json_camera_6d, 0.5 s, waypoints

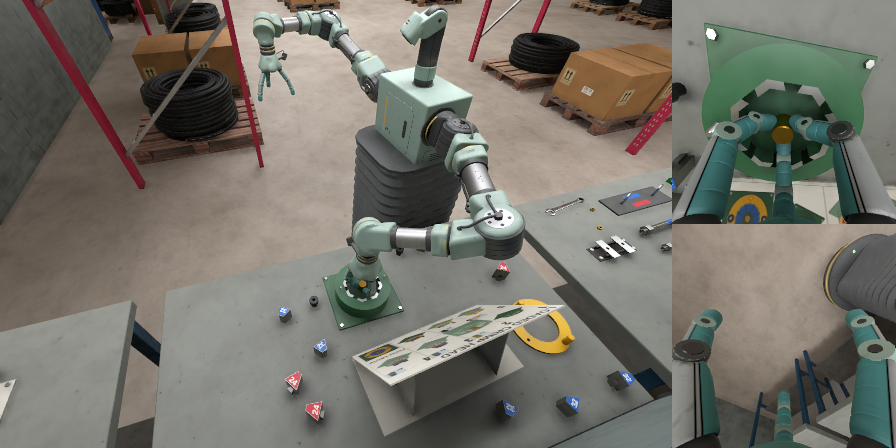R -268 -574 1296, 0 69 73, 42 66 -62, 142, tips 0 -82 147, 71 41 147, -71 41 147. L 82 186 919, -1 67 74, 55 -62 56, 17, tips 0 15 145, 15 -9 146, -15 -9 145. Base. Camera 1702, 0 -69 -73
{"right": {"position": [-0.268, -0.574, 1.296], "rotation": [0.906, -0.310, 0.288, 0.423, 0.657, -0.624], "gripper": 0.142, "thumb": [0.000, -0.082, 0.147], "index": [0.071, 0.041, 0.147], "middle": [-0.071, 0.041, 0.147]}, "left": {"position": [0.082, 0.186, 0.919], "rotation": [-0.835, -0.414, 0.362, 0.550, -0.619, 0.560], "gripper": 0.017, "thumb": [0.000, 0.015, 0.145], "index": [0.015, -0.009, 0.146], "middle": [-0.015, -0.009, 0.145]}, "base": [0.000, 0.000, 0.000]}

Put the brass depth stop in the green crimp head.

{"right": {"position": [-0.269, -0.573, 1.295], "rotation": [0.906, -0.309, 0.289, 0.423, 0.658, -0.623], "gripper": 0.142, "thumb": [0.000, -0.082, 0.147], "index": [0.071, 0.041, 0.147], "middle": [-0.071, 0.041, 0.147]}, "left": {"position": [0.082, 0.187, 0.918], "rotation": [-0.835, -0.414, 0.362, 0.550, -0.621, 0.558], "gripper": 0.000, "thumb": [0.000, 0.010, 0.144], "index": [0.008, -0.005, 0.143], "middle": [-0.008, -0.005, 0.143]}, "base": [0.000, 0.000, 0.000]}
